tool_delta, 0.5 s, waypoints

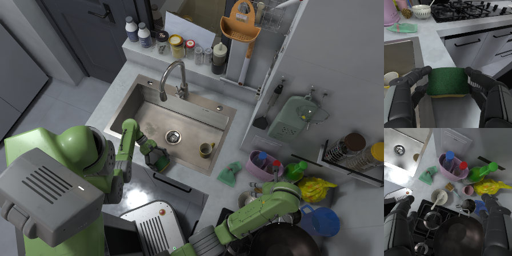R 295 1044 199, 10 95 29, 99 -11 1, 126, tips 18 -74 147, 18 74 147, -18 74 147, -18 -74 147. L -186 1372 401, 58 56 -59, -71 0 -70, 63, tips 19 40 147, 18 -39 147, -18 -40 147, -18 40 147. Camera 2217, -1 91 40, 100 1 0

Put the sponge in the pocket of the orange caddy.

R501499500500500500500 L551438517497501502499t500500501i500500500m500505499r500494499
